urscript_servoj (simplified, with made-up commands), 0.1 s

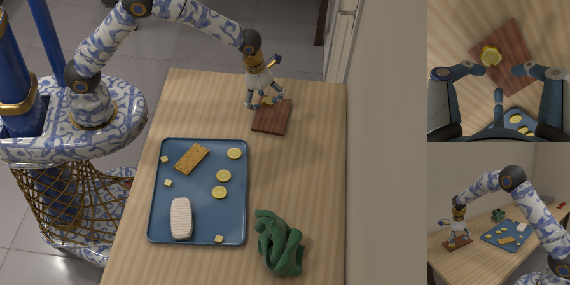R joints -1 33 -5 89 4 46 73, 623 -27 47, 22 -1 -98, 19 -98 5, 49, tips 0 -33 133, 28 16 133, -29 17 133. Torso joints 468. Base. Camera 466 -1212 1274, -1 64 -77, 100 -3 -3
servoj([-0.0182, 0.5771, -0.0928, 1.5471, 0.0719, 0.7980, 1.2777])
rq_move(167)
set_thumb([0.000, -0.033, 0.133])
set_index([0.028, 0.016, 0.133])
set_middle([-0.029, 0.017, 0.133])
set_torso([0.468])
set_base([0.000, 0.000, 0.0000])

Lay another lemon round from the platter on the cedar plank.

servoj([0.0078, 0.4515, -0.1074, 1.7692, 0.0913, 0.5501, 1.2737])
rq_move(165)
set_thumb([0.000, -0.032, 0.133])
set_middle([-0.028, 0.017, 0.133])
